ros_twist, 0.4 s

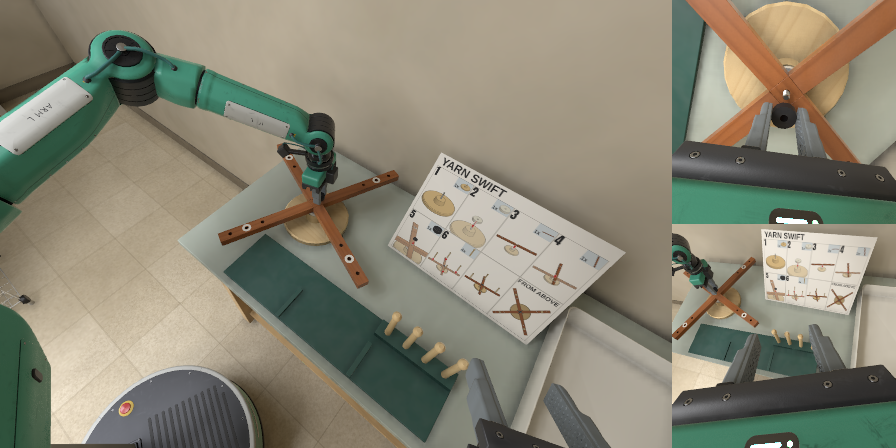R 638 -228 492, 54 54 -64, 71 -70 0, 56. L 713 323 119, 0 -1 -100, 76 65 -1, 27. Base. Camera 477 -186 779, 29 50 -82, 89 -46 4

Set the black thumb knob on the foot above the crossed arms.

right_twist: {linear: {x: 0.001, y: -0.001, z: 0.000}, angular: {x: 0.00, y: 0.00, z: 0.00}}
right_gripper: {position: 0.056}
left_twist: {linear: {x: -0.009, y: 0.010, z: -0.002}, angular: {x: 0.00, y: 0.00, z: 0.00}}
left_gripper: {position: 0.000}
cmd_vel: {linear: {x: 0.000, y: 0.000}, angular: {z: 0.000}}
